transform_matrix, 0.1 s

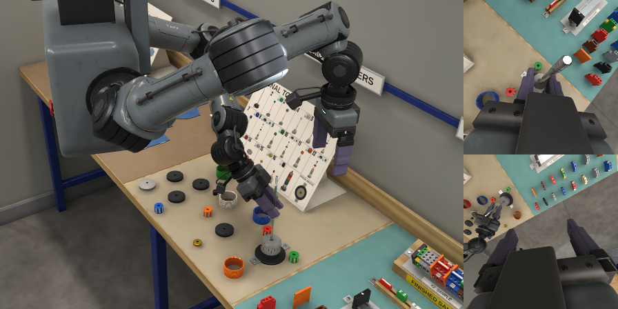R 446 -295 488, 0 0 -100, 0 -100 0, 94. L 433 -61 164, 55 -40 -74, -59 -81 0, 25. Base. Camera -47 -1212 1160, 24 80 -55, 96 -27 3
right matrix: 1.000 -0.001 0.000 0.446 -0.001 -1.000 -0.001 -0.295 0.000 0.001 -1.000 0.488; gripper: 0.094
left matrix: 0.596 -0.587 0.548 0.433 -0.432 -0.810 -0.397 -0.061 0.677 0.000 -0.736 0.164; gripper: 0.025
base: 0.000 0.000 0.000

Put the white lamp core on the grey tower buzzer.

right matrix: 1.000 -0.001 0.000 0.446 -0.001 -1.000 0.000 -0.295 0.000 0.000 -1.000 0.488
left matrix: 0.595 -0.589 0.546 0.432 -0.432 -0.808 -0.401 -0.061 0.678 0.003 -0.735 0.123; gripper: 0.020
